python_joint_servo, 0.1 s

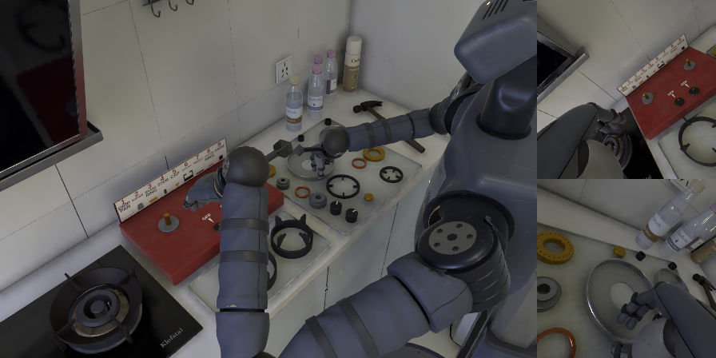R joints 9 49 -33 105 8 -86 95, 453 -394 42, 0 0 -100, 52 -85 0, 22, tips 15 28 124, 24 65 125, 6 65 125, -10 40 66, -22 39 60. L joints 63 46 -46 123 61 -92 38, 494 150 365, 0 0 -100, -91 41 0, 96, tips 15 12 123, 21 -106 124, 4 -106 125, -13 -107 122, -28 -104 102. Torso joints 802. Base. Camera 158 682 1026, 30 -68 -67, -93 -38 -3
right.servo_j([0.150, 0.858, -0.574, 1.832, 0.148, -1.501, 1.654])
right.gripper.move(0.022)
right.move_thumb(0.015, 0.028, 0.124)
right.move_index(0.024, 0.065, 0.125)
right.move_middle(0.006, 0.065, 0.125)
right.move_ring(-0.010, 0.040, 0.066)
right.move_little(-0.022, 0.039, 0.060)
left.servo_j([1.100, 0.800, -0.799, 2.154, 1.067, -1.600, 0.666])
left.gripper.move(0.096)
left.move_thumb(0.015, 0.012, 0.123)
left.move_index(0.021, -0.106, 0.124)
left.move_middle(0.004, -0.106, 0.125)
left.move_ring(-0.013, -0.107, 0.122)
left.move_little(-0.028, -0.104, 0.102)
torso.move(0.802)
base.move(0.000, 0.000, 0.000)

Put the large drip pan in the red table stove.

right.servo_j([0.147, 0.851, -0.581, 1.818, 0.137, -1.494, 1.656])
right.move_ring(-0.010, 0.041, 0.066)
right.move_little(-0.021, 0.039, 0.060)
base.move(0.000, 0.000, 0.001)
